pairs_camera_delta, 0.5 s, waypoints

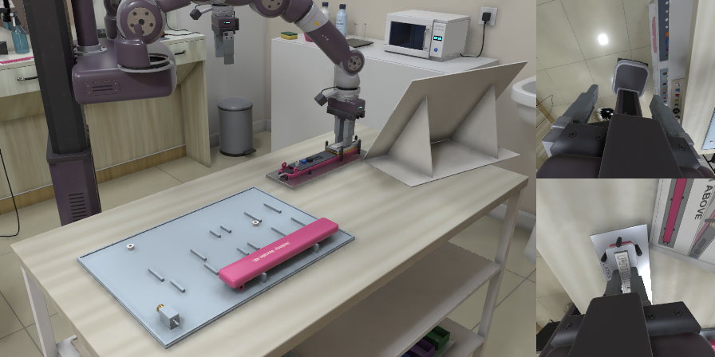R 211 -108 1413, 0 90 43, 67 32 -67, 19. L -135 -377 1560, 0 90 43, 34 41 -85, 94. Base. Camera 572, 0 -90 -43

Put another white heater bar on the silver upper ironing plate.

R: position x=+0 y=+1 z=+1 rotation rx=-0.5 ry=-0.1 rz=+0.2 grip=+15 | L: position x=+1 y=+0 z=+0 | base forward=+0 left=+0 turn_left=+0.1
